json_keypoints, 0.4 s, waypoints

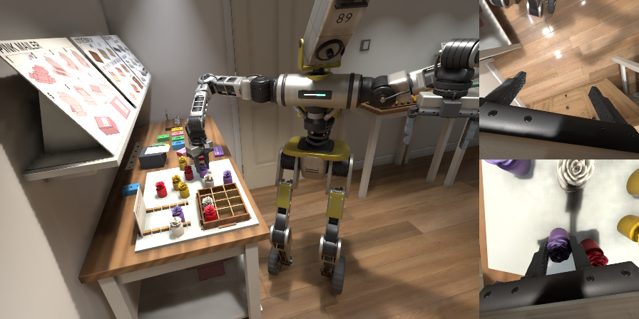R 240 -441 55, 0 0 -100, 92 -40 0, 36. L 330 331 303, 0 0 -100, 0 100 0, 110. Base. Camera 1065 116 597, -81 -37 -46, -38 92 -7
{"right": {"points": [240.5, -440.9, 174.9, 214.7, -430.0, 54.9, 266.2, -452.4, 54.9]}, "left": {"points": [329.6, 331.4, 423.3, 329.6, 396.4, 303.3, 329.7, 266.4, 303.2]}, "base": [0.0, 0.0, 0.000]}

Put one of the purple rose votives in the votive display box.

{"right": {"points": [254.7, -431.9, 233.8, 229.6, -421.6, 113.8, 279.2, -443.2, 113.8]}, "left": {"points": [329.8, 331.3, 423.3, 329.7, 396.3, 303.4, 329.9, 266.3, 303.3]}, "base": [-0.5, 0.1, 0.000]}
